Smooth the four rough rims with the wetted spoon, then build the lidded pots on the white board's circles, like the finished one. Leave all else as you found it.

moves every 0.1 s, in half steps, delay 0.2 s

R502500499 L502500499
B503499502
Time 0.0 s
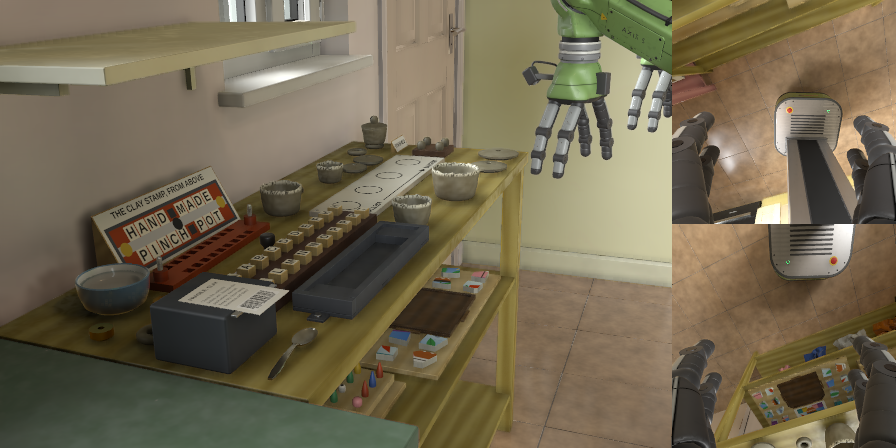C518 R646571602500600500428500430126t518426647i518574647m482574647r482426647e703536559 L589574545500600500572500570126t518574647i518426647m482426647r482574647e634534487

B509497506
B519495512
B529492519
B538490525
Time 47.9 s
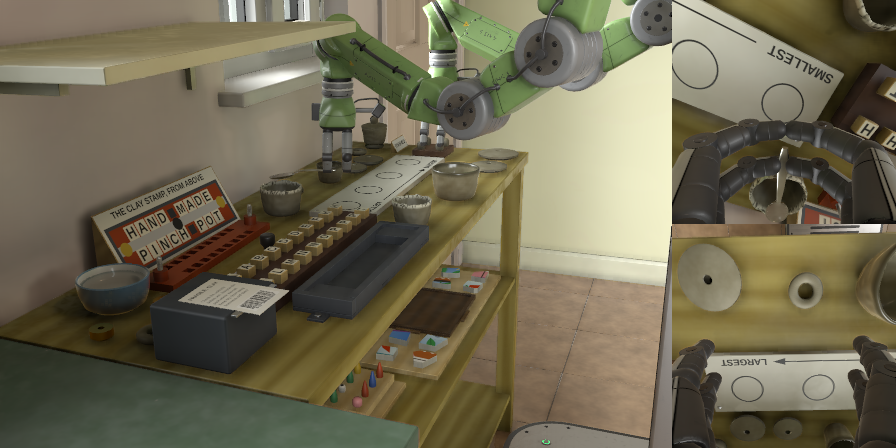C518 R556590677500600500459500409126t518426647i518574647m482574647r482426647e619550637 L498596618496600500498500400000t518507630i518494630m482490630r482510630e555558570

L497504461
L494510452
L495516456
L507516469
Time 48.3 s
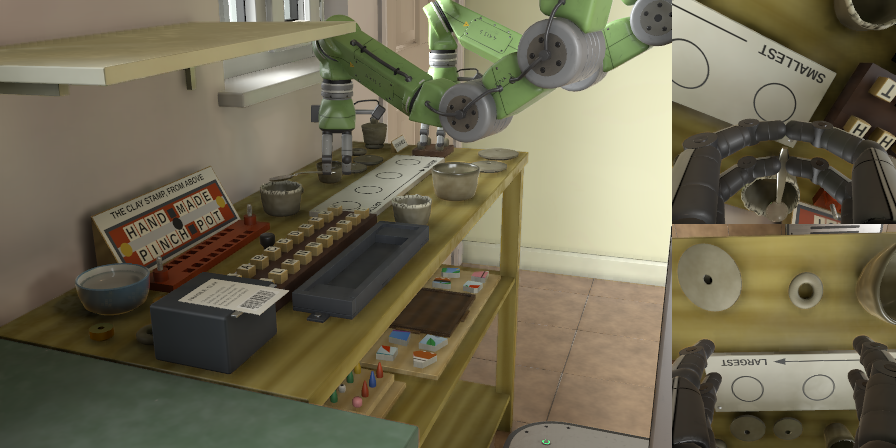C518 R556590677500600500459500409126t518426647i518574647m482574647r482426647e619550637 L497596613496600500498500400000t518507630i518494630m482490630r482510630e556559566

L521512485
L531506499
L535502506
L537498512
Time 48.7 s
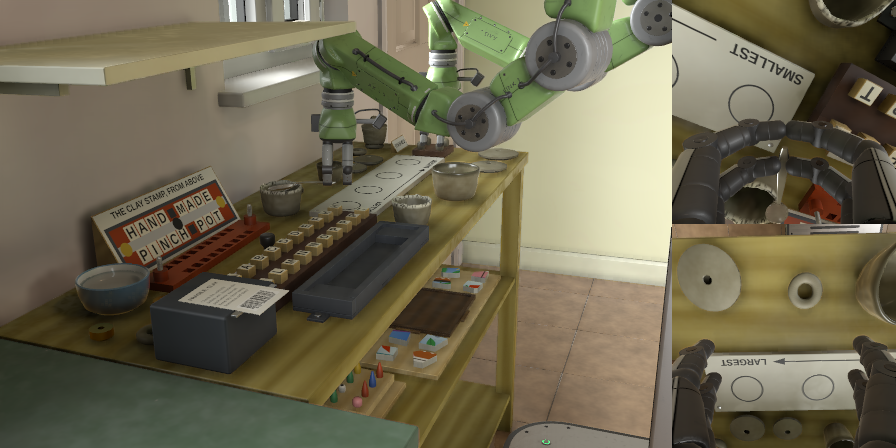C518 R556590677500600500459500409126t518426647i518574647m482574647r482426647e619550637 L499599608496600500498500400000t518507630i518494630m482490630r482510630e560562563

L533498519
L528500525
L522500531
L515498535
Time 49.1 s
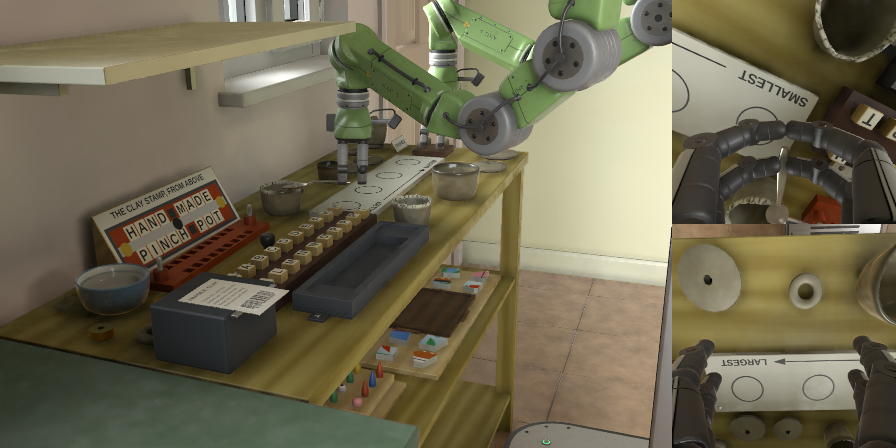C518 R557590677500600500459500409126t518426647i518574647m482574647r482426647e619550637 L506600611496600500498500400000t518507630i518494630m482490630r482510630e563563563

L509498535
L500498535
L492498534
L485498532
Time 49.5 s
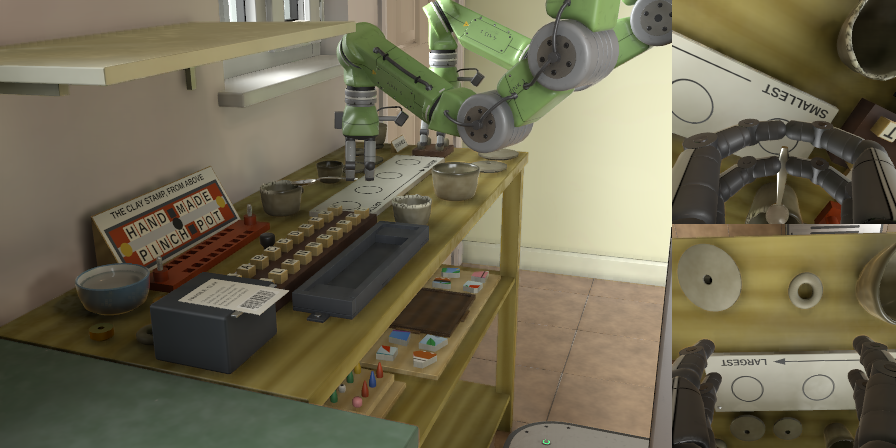C518 R556590677500600500459500409126t518426647i518574647m482574647r482426647e619550637 L508600618496600500498500400000t518507630i518494630m482490630r482510630e562562567

L479498527
L472498523
L467498516
L464498507
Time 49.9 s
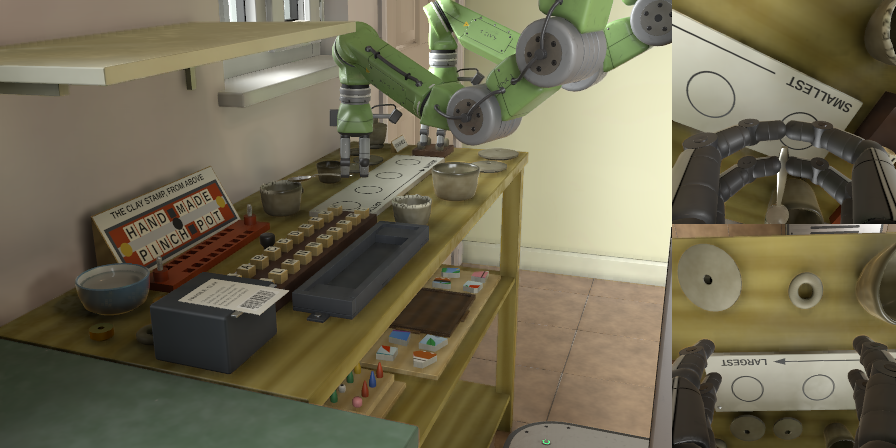C518 R556590677500600500459500409126t518426647i518574647m482574647r482426647e619550637 L505600625496600500498500400000t518507630i518494630m482490630r482510630e558559573

L465498500
L466498492
L466496485
L470498478
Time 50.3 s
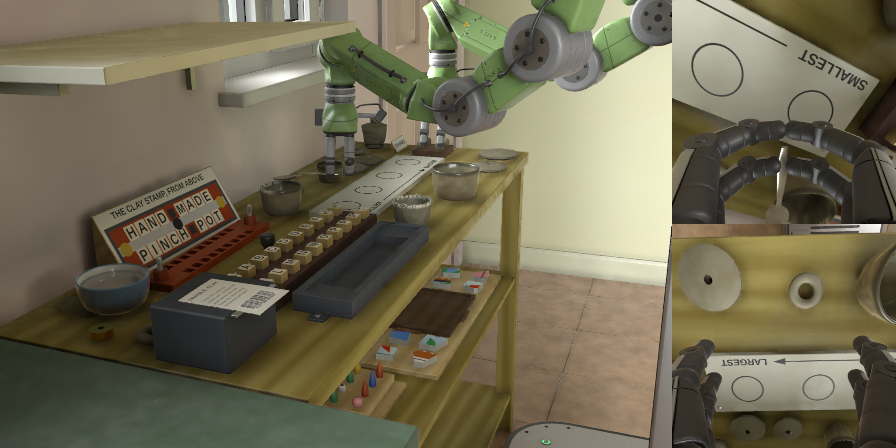C518 R556590677500600500459500409126t518426647i518574647m482574647r482426647e619550637 L497600627496600500498500400000t518507630i518494630m482490630r482510630e553556575

L474498470
L481498466
L487498464
L495500462
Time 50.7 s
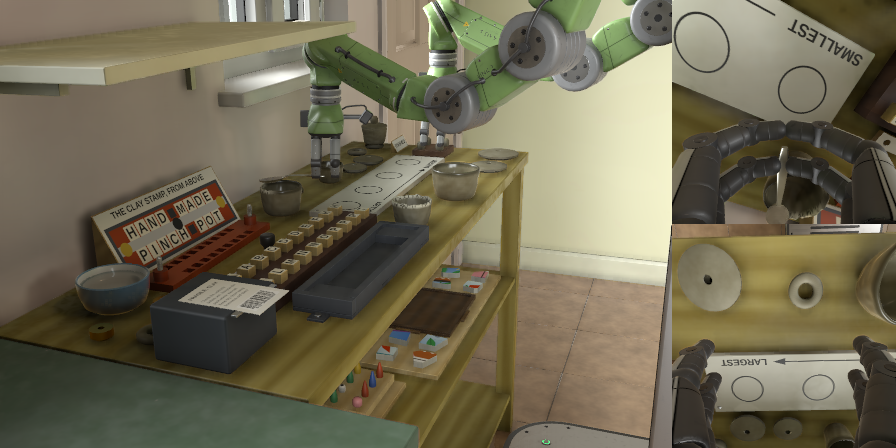C518 R556590677500600500459500409126t518426647i518574647m482574647r482426647e619550637 L491599622496600500498500400000t518507630i518494630m482490630r482510630e550556573

L502498460
L511498461
L519498465
L524500470
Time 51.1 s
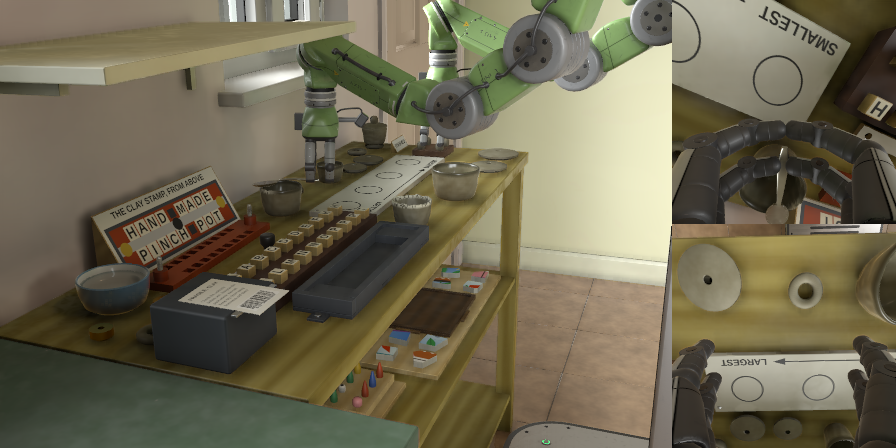C518 R556590677500600500459500409126t518426647i518574647m482574647r482426647e619550637 L490599614496600500498500400000t518507630i518494630m482490630r482510630e552558568

L530500476
L534498481
L536496489
L534492496
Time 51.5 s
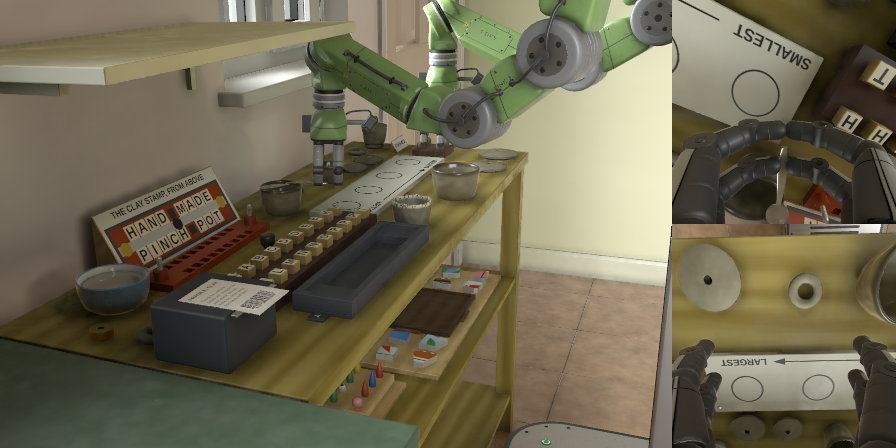C518 R556590677500600500459500409126t518426647i518574647m482574647r482426647e619550637 L494600609496600500498500400000t518507630i518494630m482490630r482510630e556560565

L524486503
L507480523
L493480538
L488486531
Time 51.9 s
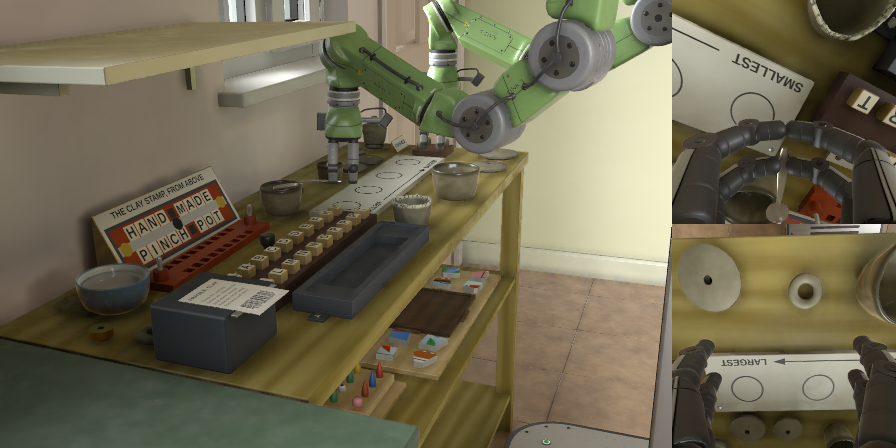C518 R557590677500600500459500409126t518426647i518574647m482574647r482426647e619550637 L501598608496600500498500400000t518507630i518494630m482490630r482510630e560561564

hold
hold
L503498497
hold
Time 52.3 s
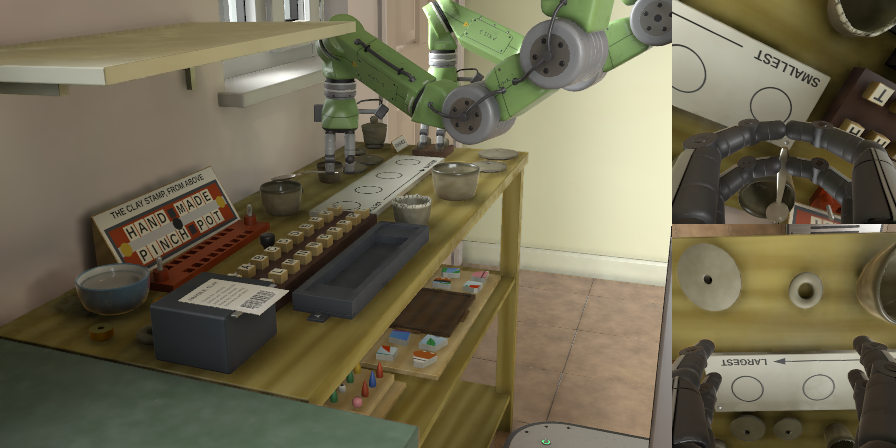C518 R556590677500600500459500409126t518426647i518574647m482574647r482426647e619550637 L499596614496600500498500400000t518507630i518494630m482490630r482510630e557559567

hold
hold
L510498493500506500500
L522496483498514501500
